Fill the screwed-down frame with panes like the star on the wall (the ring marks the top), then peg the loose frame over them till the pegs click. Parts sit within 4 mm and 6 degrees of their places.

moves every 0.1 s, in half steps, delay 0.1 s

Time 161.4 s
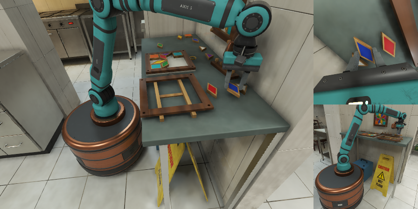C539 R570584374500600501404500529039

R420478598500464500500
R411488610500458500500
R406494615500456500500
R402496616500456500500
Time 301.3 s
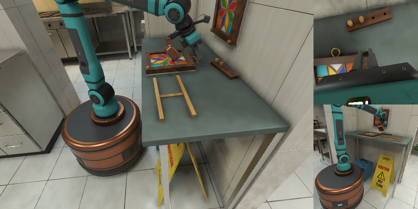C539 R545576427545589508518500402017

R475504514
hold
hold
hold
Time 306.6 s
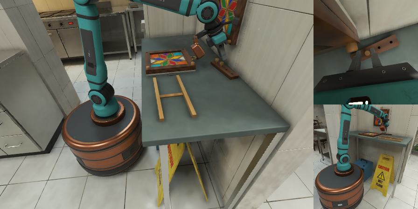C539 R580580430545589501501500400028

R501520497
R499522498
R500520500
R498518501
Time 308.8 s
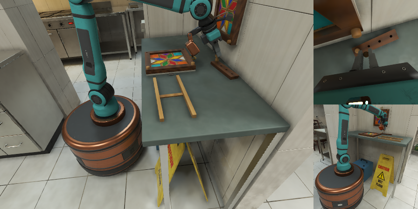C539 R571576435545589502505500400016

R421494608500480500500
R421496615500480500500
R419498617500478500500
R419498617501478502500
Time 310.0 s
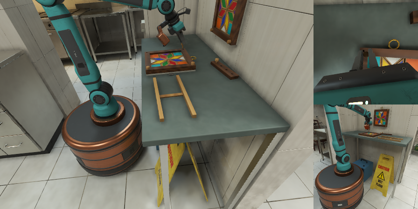C539 R537577484543589515534499406016

hold
hold
hold
R497498499500498500500
hold
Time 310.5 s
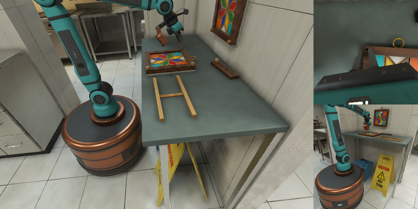C539 R536577485543589515535500406016

hold
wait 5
R499498498
hold
hold
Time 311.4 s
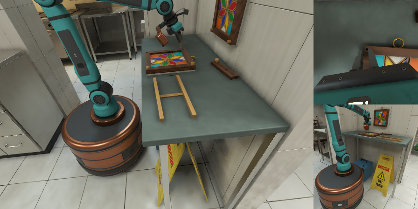C539 R536577485543589516535500406016

R507500502
R516500505
R521502506
R519502507
R511502503
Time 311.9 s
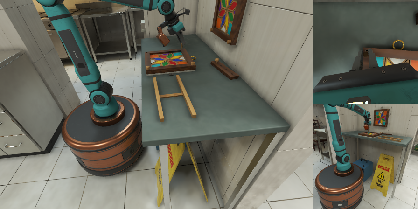C539 R539578486543589516535500406016

R505504503
R500508500
R498514501
R498518501
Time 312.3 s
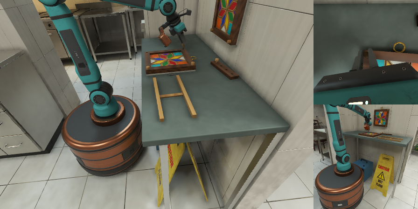C539 R540579486543589516535500406016

R498520501
R498520501
R498522501
R499522498
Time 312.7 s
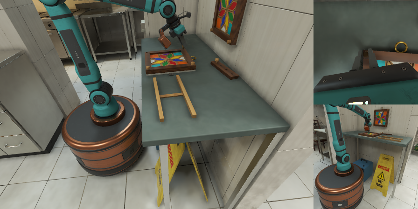C539 R540582486543589516535500406016

R497520499
R499520498
hold
R500514500
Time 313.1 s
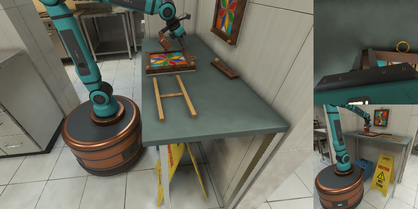C539 R540584486543589516535500406016

hold
hold
R499506498
R499502498501500502510
R499502498501500502509
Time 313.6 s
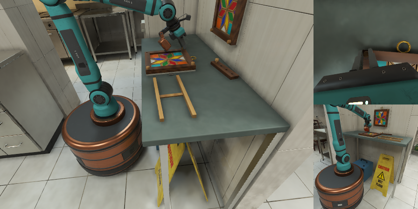C539 R540584486543589516535500406019

hold
hold
R498494501
R498486501
R501476497499500498500
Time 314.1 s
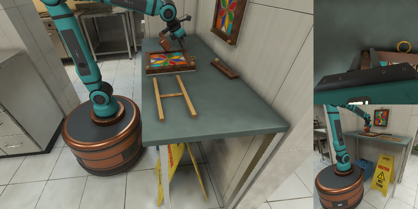C539 R540585486542589516535500406025

R512468484499498498500
R525464465501494497500
R546472440501490496500
R565482419503488495500
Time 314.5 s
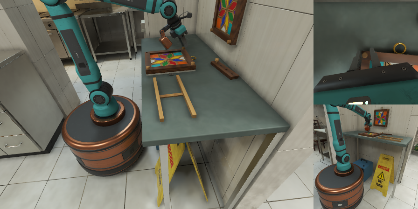C539 R543580483543589517537500407025

R577492405502486493500
R584496399502484493503
R583498397502484493500
R583496397502482493500
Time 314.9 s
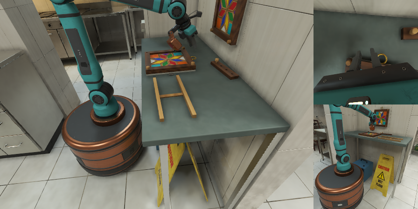C539 R555579468544587522545500410028

R583496397504484492500
R583498397504484492500
R579500402505484494500
R569502413503486495500
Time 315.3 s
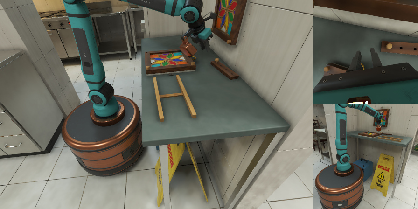C539 R568579452544585528553500415028

R551504436501490496500
R531506459
R515502481
hold
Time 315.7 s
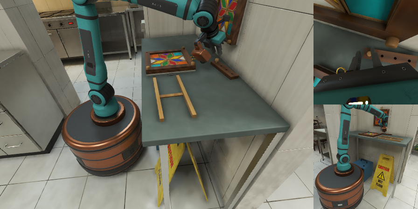C539 R577580442544584531558500418028

hold
R498498501500500500500
hold
hold
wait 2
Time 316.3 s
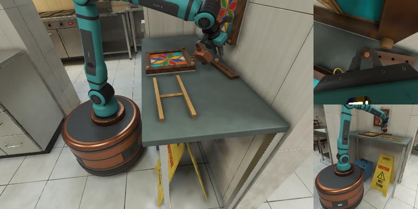C539 R577580441544584531558500418028

hold
R497496503
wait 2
R499504503500498500500
R499512503
R499518503
R499522503
R499520503
